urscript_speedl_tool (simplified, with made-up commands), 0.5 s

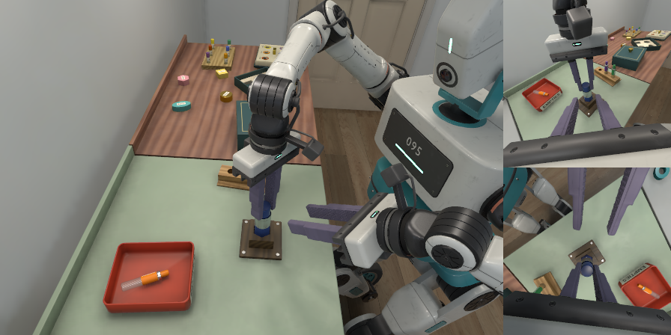R 39 543 477, 0 100 0, -70 0 -71, 28. L 111 495 409, -58 57 58, 70 0 71, 42. Base. Camera 654, 2 67 74, 100 -3 0

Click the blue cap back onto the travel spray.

right: speedl(in_tool([0.000, 0.001, 0.017, 0.00, 0.00, 0.00]), a=5)
right: rq_move(227)
left: speedl(in_tool([0.000, 0.000, 0.000, 0.00, 0.00, 0.00]), a=5)
left: rq_move(171)
set_base([0.000, 0.000, 0.000])
